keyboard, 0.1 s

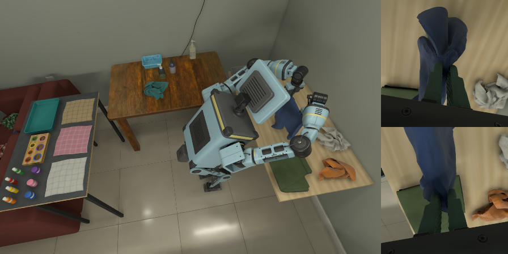R 707 1089 759, 7 100 2, 98 -7 17, 10. L 671 1089 973, 7 100 2, 98 -8 17, 8. Base. Camera 2207, -3 83 55, 100 4 0

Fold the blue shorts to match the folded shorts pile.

R> x5 L> x3 B -5 -12 -0.1
